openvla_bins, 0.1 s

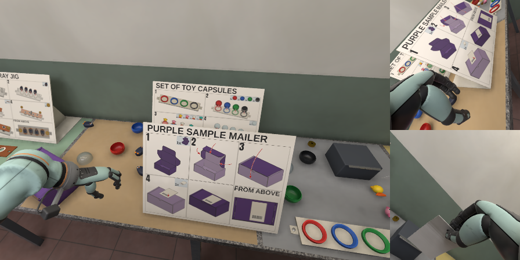R 533 100 400, 21 20 96, 25 -96 15, 0, tips 13 34 103, 17 43 104, 4 44 104. L -244 170 522, 4 72 69, -75 48 -45, 33, tips 13 -17 105, 18 -62 105, 3 -62 105. Base. Camera 1407, -1 -74 -67

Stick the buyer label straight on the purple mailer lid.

128 128 128 128 128 128 0 128 128 128 128 128 128 128 128 128 128 128 128 128 128 128 103 128 128 128 128 128 128 128 128 128 128 128 128
